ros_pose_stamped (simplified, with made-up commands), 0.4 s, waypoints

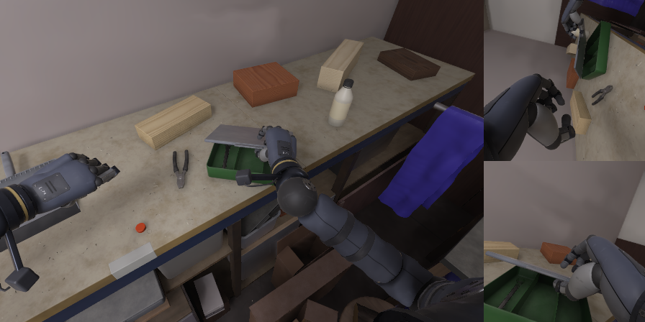R 558 -235 988, 75 5 -66, 62 -41 67, 12, tips 15 28 125, 15 65 125, 6 43 74, -9 40 65, -21 39 60. L 527 131 1022, 68 -18 -71, -12 93 -35, 9, tips 18 -30 107, 18 -64 108, 6 -44 74, -10 -41 66, -21 -39 60. Camera 126 -28 1418, 65 -24 -72, -34 -94 0
right_pose: {position: {x: 0.5577, y: -0.2353, z: 0.9876}, orientation: {x: 0.760, y: 0.505, z: 0.357, w: 0.201}}
right_gripper: {position: 0.0116}
right_thumb: {thumb_x: 0.0148, thumb_y: 0.0278, thumb_z: 0.1247}
right_index: {index_x: 0.0155, index_y: 0.0654, index_z: 0.1254}
right_middle: {middle_x: 0.0064, middle_y: 0.0434, middle_z: 0.0743}
right_ring: {ring_x: -0.0094, ring_y: 0.0402, ring_z: 0.0654}
right_little: {little_x: -0.0214, little_y: 0.0390, little_z: 0.0596}
left_pose: {position: {x: 0.5274, y: 0.1311, z: 1.0223}, orientation: {x: -0.119, y: 0.917, z: -0.146, w: 0.353}}
left_gripper: {position: 0.0086}
left_thumb: {thumb_x: 0.0178, thumb_y: -0.0302, thumb_z: 0.1066}
left_index: {index_x: 0.0177, index_y: -0.0638, index_z: 0.1081}
left_middle: {middle_x: 0.0065, middle_y: -0.0438, middle_z: 0.0738}
left_ring: {ring_x: -0.0100, ring_y: -0.0405, ring_z: 0.0662}
left_little: {little_x: -0.0211, little_y: -0.0393, little_z: 0.0595}

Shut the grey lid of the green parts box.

right_pose: {position: {x: 0.5415, y: -0.2253, z: 0.9358}, orientation: {x: 0.739, y: 0.526, z: 0.354, w: 0.228}}
right_gripper: {position: 0.0109}
right_thumb: {thumb_x: 0.0146, thumb_y: 0.0282, thumb_z: 0.1246}
right_index: {index_x: 0.0156, index_y: 0.0645, index_z: 0.1254}
right_middle: {middle_x: 0.0063, middle_y: 0.0440, middle_z: 0.0744}
right_ring: {ring_x: -0.0095, ring_y: 0.0402, ring_z: 0.0655}
right_little: {little_x: -0.0211, little_y: 0.0391, little_z: 0.0592}
left_pose: {position: {x: 0.5277, y: 0.1312, z: 1.0223}, orientation: {x: -0.120, y: 0.917, z: -0.146, w: 0.353}}
left_gripper: {position: 0.0081}
left_thumb: {thumb_x: 0.0179, thumb_y: -0.0299, thumb_z: 0.1067}
left_index: {index_x: 0.0177, index_y: -0.0637, index_z: 0.1081}
left_middle: {middle_x: 0.0065, middle_y: -0.0435, middle_z: 0.0737}
left_ring: {ring_x: -0.0100, ring_y: -0.0406, ring_z: 0.0659}
left_little: {little_x: -0.0211, little_y: -0.0396, little_z: 0.0590}
